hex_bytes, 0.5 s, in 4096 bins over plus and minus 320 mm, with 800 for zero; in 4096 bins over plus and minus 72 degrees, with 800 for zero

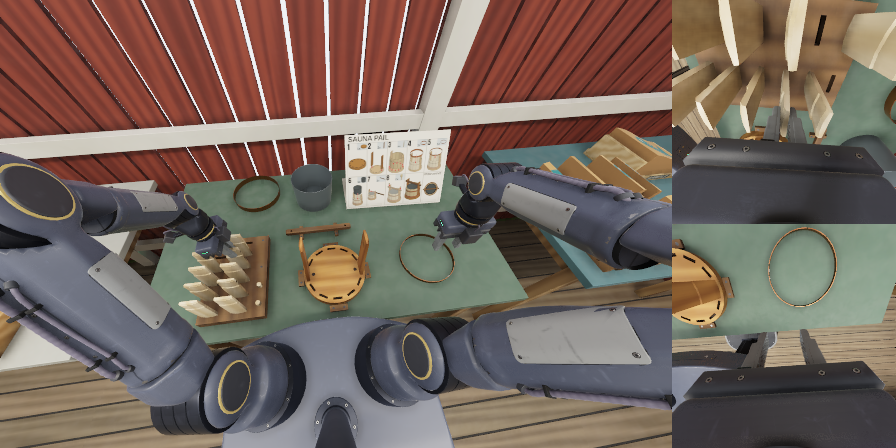R 290 512 294, 0 100 0, 99 0 13, 45. L -324 624 331, 21 98 2, -13 0 99, 9. Base. Camera 771, 0 82 57, 100 0 0

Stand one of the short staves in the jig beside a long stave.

7FF80180080080080097C6D581674A89B802ACCFF4800800800
